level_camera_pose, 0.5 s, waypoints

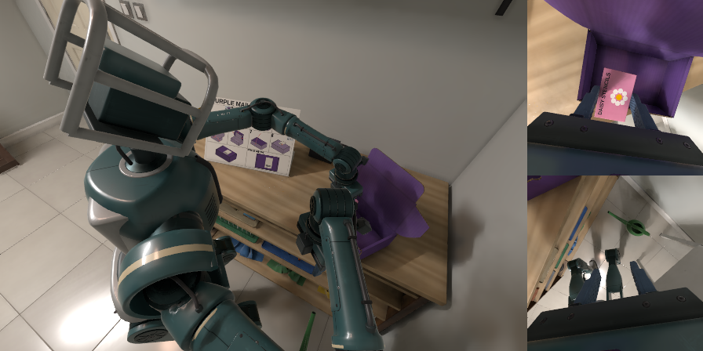R 126 534 254, 0 100 0, 33 1 -94, 52. L 298 635 525, 25 96 12, 42 0 -91, 54. Base. Camera 776, 2 71 71, 100 -3 0
R532634314500600500533501406052 L574659381525596512542500409054 B500500500

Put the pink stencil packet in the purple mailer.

R532634314500600500533500406052 L574659381525596512543500410051 B531461501
